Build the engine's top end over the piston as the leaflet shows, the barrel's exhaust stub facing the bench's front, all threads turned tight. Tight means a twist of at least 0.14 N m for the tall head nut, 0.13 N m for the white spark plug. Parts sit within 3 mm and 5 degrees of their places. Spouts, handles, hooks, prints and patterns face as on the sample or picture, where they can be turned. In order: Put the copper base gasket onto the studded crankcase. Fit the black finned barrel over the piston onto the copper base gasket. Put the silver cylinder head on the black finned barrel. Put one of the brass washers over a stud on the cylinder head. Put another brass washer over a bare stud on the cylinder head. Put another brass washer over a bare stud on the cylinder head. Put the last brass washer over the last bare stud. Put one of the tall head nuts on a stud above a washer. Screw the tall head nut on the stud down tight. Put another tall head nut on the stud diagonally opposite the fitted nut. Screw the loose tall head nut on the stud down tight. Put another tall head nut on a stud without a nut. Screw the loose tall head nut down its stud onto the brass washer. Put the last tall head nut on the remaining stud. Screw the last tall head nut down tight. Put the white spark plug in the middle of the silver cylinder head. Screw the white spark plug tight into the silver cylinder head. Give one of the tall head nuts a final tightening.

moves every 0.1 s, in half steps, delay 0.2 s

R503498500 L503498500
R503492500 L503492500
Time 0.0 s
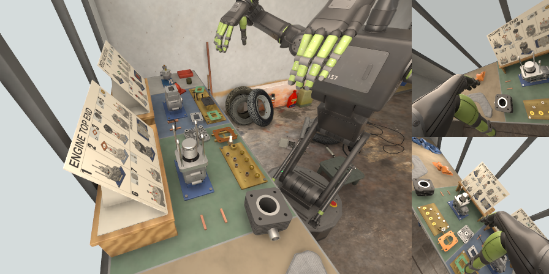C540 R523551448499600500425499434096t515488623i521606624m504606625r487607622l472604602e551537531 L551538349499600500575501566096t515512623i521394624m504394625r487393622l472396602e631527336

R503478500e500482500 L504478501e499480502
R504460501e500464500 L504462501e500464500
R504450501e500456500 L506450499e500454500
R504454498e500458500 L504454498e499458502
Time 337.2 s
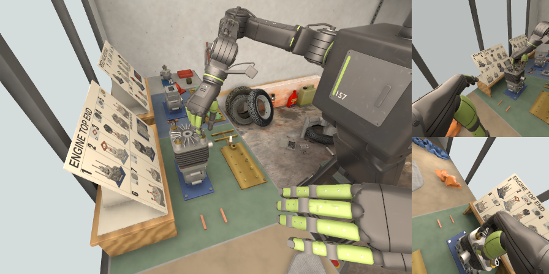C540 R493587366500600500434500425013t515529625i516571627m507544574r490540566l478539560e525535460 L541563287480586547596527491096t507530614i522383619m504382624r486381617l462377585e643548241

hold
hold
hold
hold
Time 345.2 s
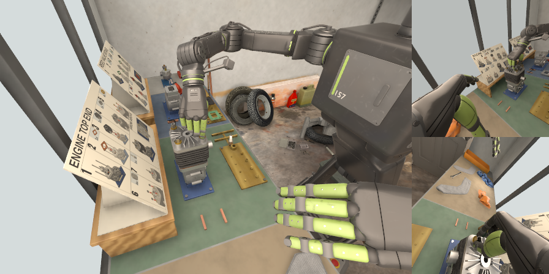C540 R491588363500600500503500400001t515535624i516558625m507544573r490540565l478539559e521546454 L540563287481586547596527491096t507530614i522383619m504382624r486381617l462377585e643548241

R503498502499530502500m500500497r500500497
R503498502500538500500m500500497r500500497l500500498
R502498504500542500500i505473486m500500497r500500497l500500498
R500498503500546500500
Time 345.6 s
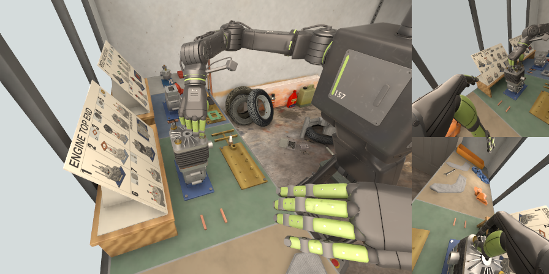C540 R491588363500600500490500400000t515535624i517557625m507544569r490540561l479540555e522545456 L540563287481586547596527490096t507530614i522383619m504382624r486381617l462377585e643548241

R500498503500546500500t507529486m500500497r500501497l500501498
R499498504502546501500
R499498504502546501500t510529487m500500497l500501498
R499498504500546500500e497482488
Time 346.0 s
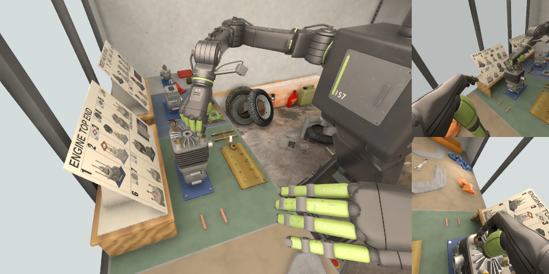C540 R492588363500600500458500409000t510536623i516556625m507544566r490540558l478541553e523543458 L540563287481586547596527491096t507530614i522383619m504382624r486381617l462377585e643548241

R498498506500548500500t513529487m500501498r500501499
R498498506502548501500
R497498508502540501500
Rt516529487i504475487r499502499
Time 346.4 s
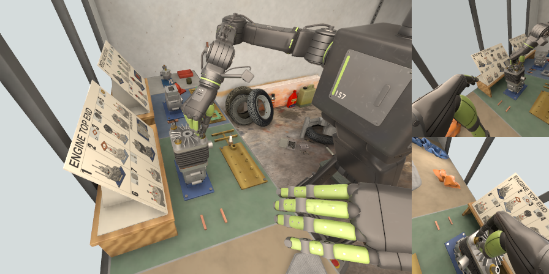C540 R492588363500600499430500428000t507536623i517556625m507544563r490541557l478542551e522540457 L540563287481586547596527491096t507530614i522383619m504382624r486381617l462377585e643548241

hold
Rt517530486
R501498506501502498500
Rt518529486
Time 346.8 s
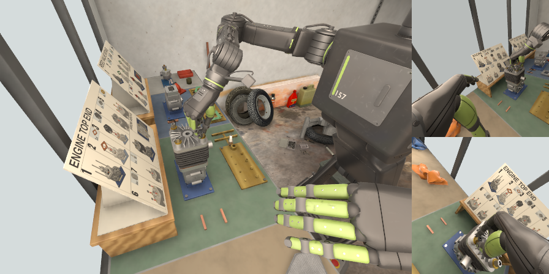C540 R491588363499600499419499441000t508537623i518556625m507545563r490543556l478542551e522539455 L540563287481586547596527490096t507530614i522383619m504382624r486381617l462377585e643548241

hold
R501498506501506498500
R501498506501520498500t519530486
R501498506502534501500
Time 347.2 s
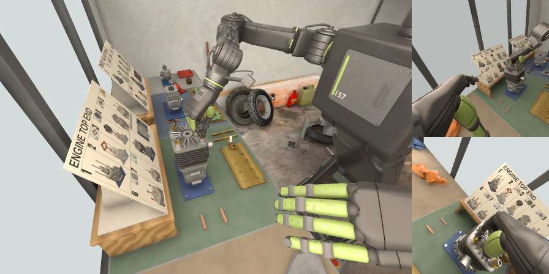C540 R491588363500600499418500443000t508537623i518556625m507545563r490543556l478542551e522539454 L540563287481586547596527490096t507530614i522383619m504382624r486381617l462377585e643548241

R501498506502544501500e490486467
R501498506501540498500t520530485i503475487
R501498506501524498500
hold
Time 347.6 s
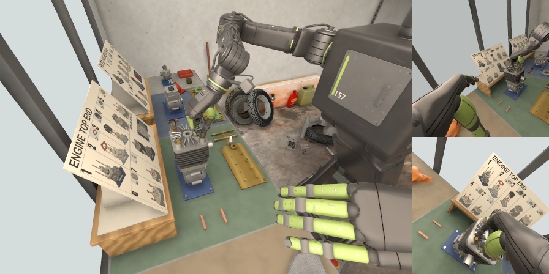C540 R491588363499600499407499464000t508537623i518556625m507545563r490543556l478542551e520537450 L540563287481586547596527491096t507530614i522383619m504382624r486381617l462377585e643548241

hold
R502498504500500500500
hold
Rt522531485
hold
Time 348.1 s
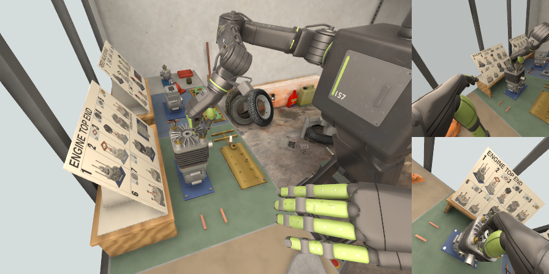C540 R491588363499600499405499470000t508536623i518556625m507545562r490543556l478542551e520537448 L540563287481586547596527491096t507530614i522383619m504382624r486381617l462377585e643548241

R500498503500500500500
hold
hold
hold
